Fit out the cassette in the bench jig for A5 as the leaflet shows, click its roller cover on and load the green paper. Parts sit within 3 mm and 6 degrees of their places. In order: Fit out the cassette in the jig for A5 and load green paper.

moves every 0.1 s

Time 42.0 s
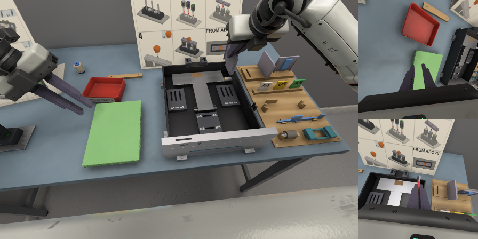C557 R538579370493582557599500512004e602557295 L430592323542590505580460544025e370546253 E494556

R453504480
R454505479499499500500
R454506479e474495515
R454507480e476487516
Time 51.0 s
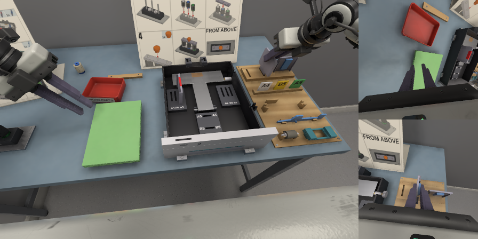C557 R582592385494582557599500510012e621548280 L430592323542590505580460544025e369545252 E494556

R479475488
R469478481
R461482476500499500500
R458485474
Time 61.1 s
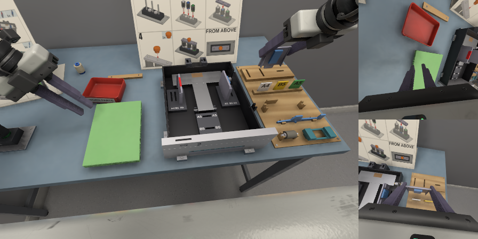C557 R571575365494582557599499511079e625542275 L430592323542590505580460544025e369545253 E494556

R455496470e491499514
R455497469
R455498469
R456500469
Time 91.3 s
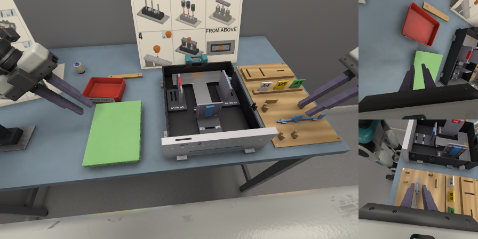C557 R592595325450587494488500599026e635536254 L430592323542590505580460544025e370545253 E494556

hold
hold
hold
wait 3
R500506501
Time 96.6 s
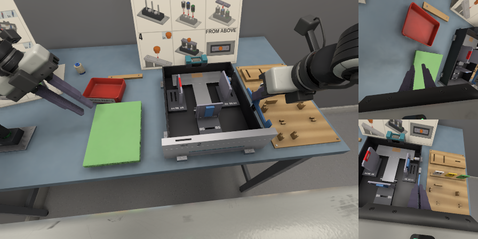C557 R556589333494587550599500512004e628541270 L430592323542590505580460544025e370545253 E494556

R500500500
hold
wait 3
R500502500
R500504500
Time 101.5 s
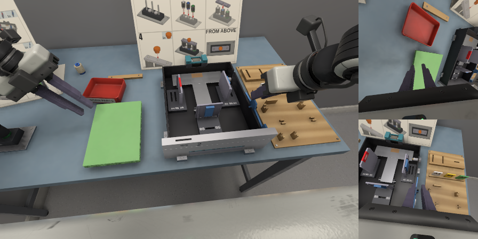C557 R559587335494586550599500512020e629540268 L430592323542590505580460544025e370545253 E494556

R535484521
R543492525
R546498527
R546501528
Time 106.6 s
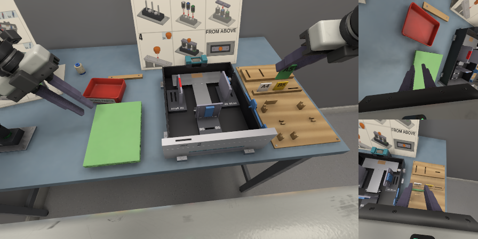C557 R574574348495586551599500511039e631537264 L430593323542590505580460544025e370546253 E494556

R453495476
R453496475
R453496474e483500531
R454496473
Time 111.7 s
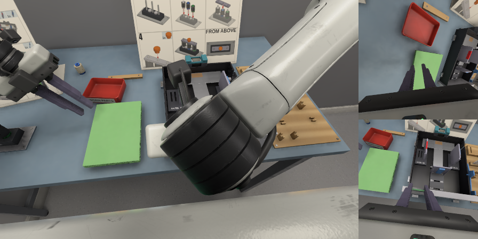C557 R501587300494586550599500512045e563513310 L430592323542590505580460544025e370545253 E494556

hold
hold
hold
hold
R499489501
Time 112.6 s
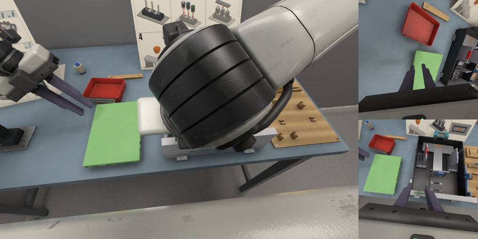C557 R498577302492589545599504509034e568509309 L430592323542590505580460544025e370545253 E494556

R478490520486505507500
R476497522486505508500
R475502522486505510500
R475506522486505511500
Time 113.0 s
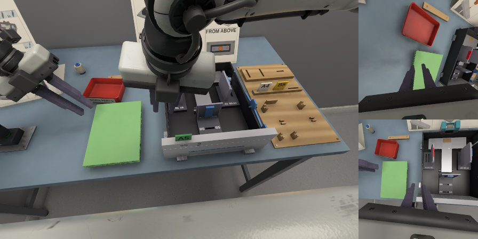C557 R488575311484596525599516500024e572516310 L430593323542590505580460544025e370545253 E494556

R475507522486505511500
R474509522486506511500
R474511522487506511500
R475515521488505511500
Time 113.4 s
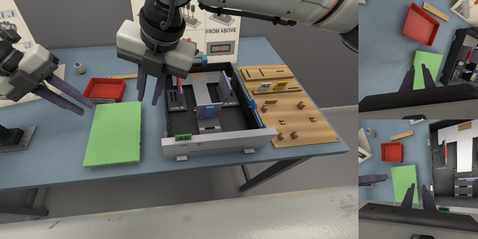C557 R476579321470595506594530486024e571526312 L430593323542590505580460544025e370545253 E494556

R476519520489504511500
R482523515492504509500
R488525510495503506500
R494522504
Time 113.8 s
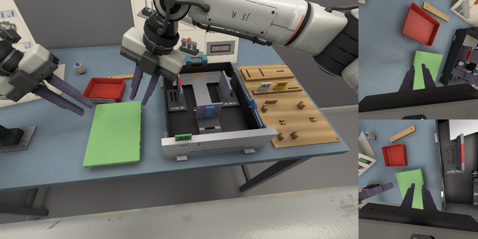C557 R468588327459591495589539476024e568536312 L430592323542590505580460544025e370545253 E494556

R498516501
R500507499
R500502499
R500500500
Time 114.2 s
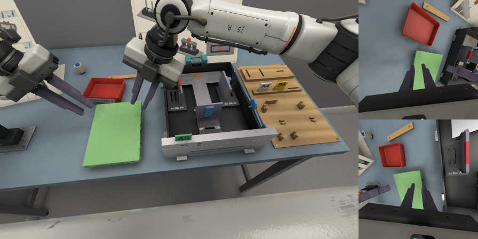C557 R468592328458591495589539476024e568539312 L430592323542590505580460544025e370545253 E494556

hold
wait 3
R499511500 L500511501
R498522500 L500522502
R498526500 L501526501
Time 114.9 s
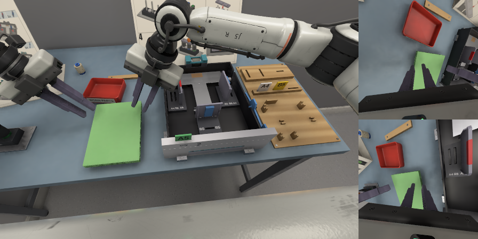C557 R467597328458591495589539476024e568541312 L430597323542590505580460544025e370547253 E494556

R497523500500500501500 L502523500
R494514499 L505514501
R491506499 L509506502
R491502499 L510502501
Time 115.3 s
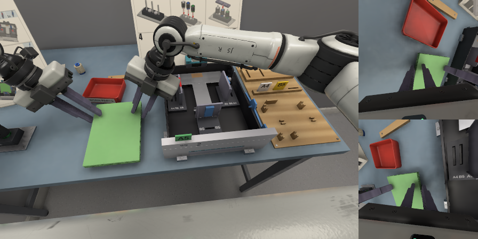C557 R465604328458591495589540476024e566545312 L432604324542591505580460545025e370549253 E494556

R490501499 L511501500
L511501500
R490501498
L511501500500501497500
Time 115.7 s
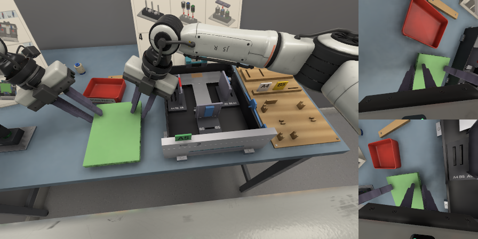C557 R465604328460592494590538476025e564544312 L432604324540592505581462545026e371549254 E494556

hold
hold
R491490499 L511490500
R493477500 L513478502
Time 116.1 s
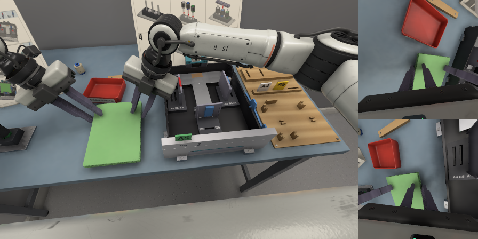C557 R465603328461592494590537477026e564543312 L433603324540592504582463544026e371549254 E494556

R499463503 L519465506
R507458507 L526460510
R514462513 L534463515
R520468517 L540469519
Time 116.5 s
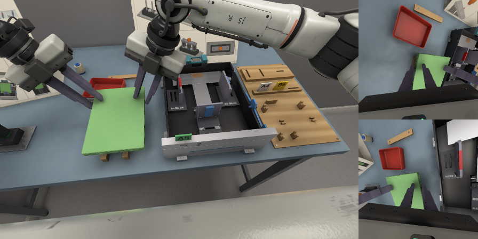C557 R472589332461592495590537477026e569536312 L439588328539592504582463544027e375545263 E494556

R525474519 L544476521
R527479520 L546480523
R528484521 L548485524
R529487522 L548488524
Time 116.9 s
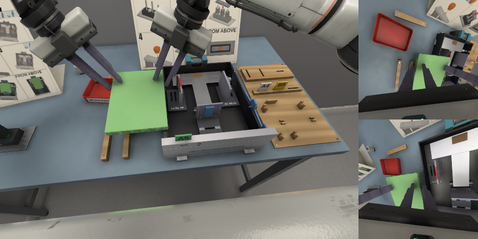C557 R487581342461592495590537476026e579533310 L454580338539592504582463544027e386542277 E494556

R530489522 L549490524
R530491522 L549492524
R530493522 L549493524
R530494522 L549494524
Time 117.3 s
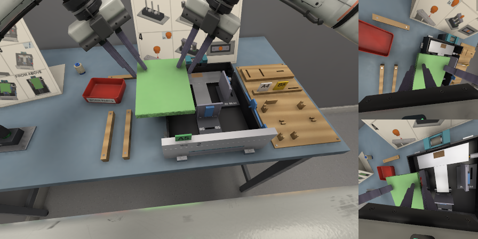C557 R504578352460592495590537476026e586533308 L471578348540592504582463544027e401540289 E494556

R530495522 L549495524
R530497522 L550497524
R530499523 L550499525
R529502522 L548502524
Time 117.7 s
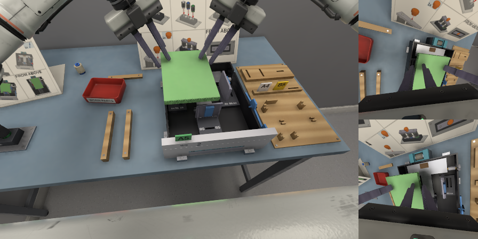C557 R521578363460591495590538476025e590533307 L488578359539592503582463544027e420536297 E494556

R525508520 L544508521
R519513516 L539513517
R508514509 L528514510501499497500
R498511503 L517511504
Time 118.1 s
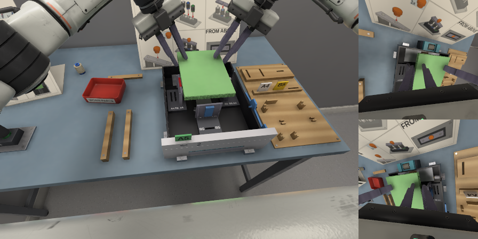C557 R533584370460591494589538476025e590534306 L500584366539592504582463544027e436535299 E494556

R492505500 L512505501
hold
L510497499
R490497498
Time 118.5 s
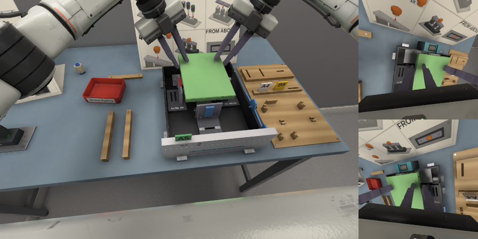C557 R533586371460591495589538476025e590535306 L500586367539592504582463544027e437536299 E494556

hold
hold
hold
R490500498499500502500 L510501499500500495500
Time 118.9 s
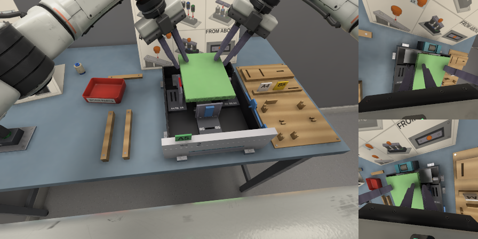C557 R533586371460592495590538476025e590535306 L500586367540592504582463544026e437536300 E494556

R490504498 L510506499499500495500
R489510498499500502500 L509511499499500495500
R490514498 L510514499
R490515498 L510515499
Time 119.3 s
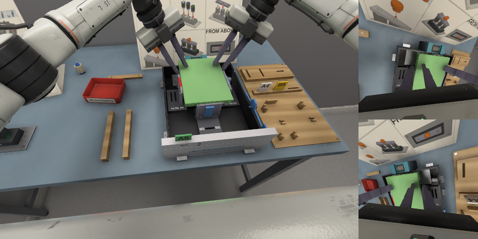C557 R533592371462592494590536476025e590537306 L500592367541591503581461544026e436539299 E494556

R490515498 L510515499
R490516498 L510515499
R490515498 L510515499
R490513498 L510512499
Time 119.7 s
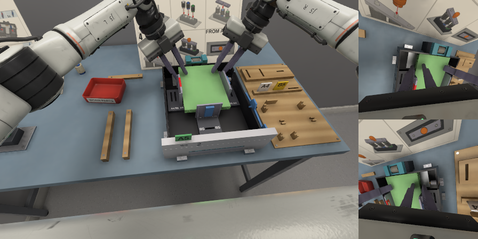C557 R533600371462592494590536476025e590541306 L500600367542591503581461544026e436543299 E494556

R490509498 L510509499
R489507498 L510506499
R489505498 L510505499
R490502498
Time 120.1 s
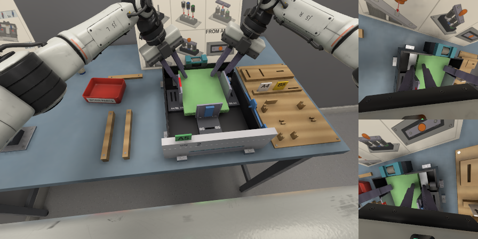C557 R533603371461592494590536476025e590543306 L500603367542591503581461544026e437545299 E494556

L511500499
hold
hold
R495500499 L505500498
R500498500 L501498498
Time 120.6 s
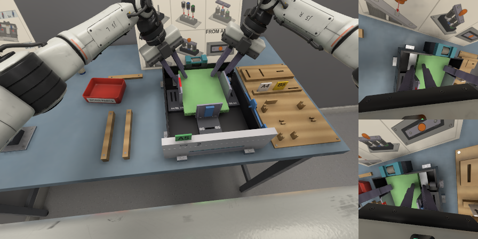C557 R533603371461592494590537476025e590543306 L500603367542591504581461544026e436545299 E494556

R502491500 L498491498
R503481500 L497481499
R503468500 L497468500
R502458500500501500540 L498458500500500500540
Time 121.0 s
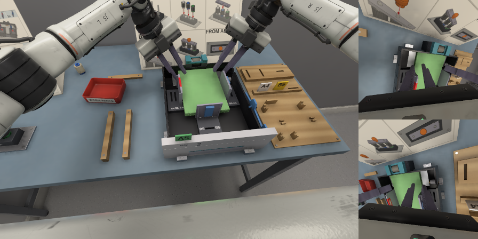C557 R534595371459591494589538476024e591540306 L499595366544590504580459544025e433542299 E494556

R507453501500501500540 L493453499500500500540
R514453502500500500540 L486453498500500500540
R518460502499499500540 L481460498500500500540
R519470502499499500540 L480470498499500500540
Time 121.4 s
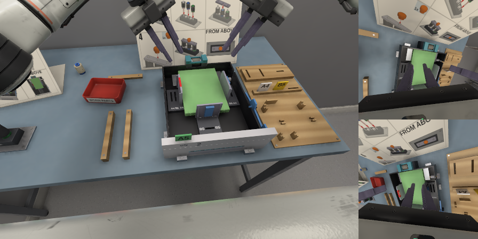C557 R539576371459591494589538476024e591531306 L494576366544590504580459544044e429533299 E494556

R516481502500500500540 L484481499499500500540
R510488501500500500540 L491488499500500500536
R505495500500500500540 L496494499
R501498500500500500536
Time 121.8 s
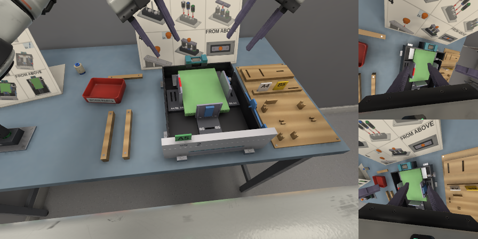C557 R544570372459591494589539476064e591527306 L489569365544590504580459545065e426530299 E494556

hold
L500501500
hold
hold
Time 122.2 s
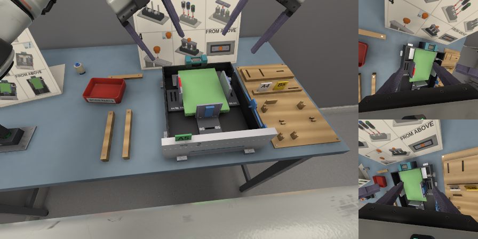C557 R544570372459591494589539475100e591527306 L489570365544590504580459544100e426530298 E494556

hold
hold
hold
hold
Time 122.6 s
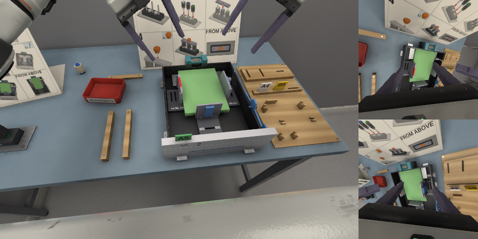C557 R544570372459591494589538475100e591527306 L489570365544590504580459544100e426530298 E494556

hold
hold
hold
hold
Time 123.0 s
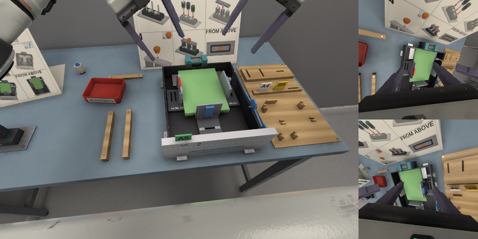C557 R544570372459591494589539475100e591527306 L489570365544590504580459545100e426530298 E494556

done
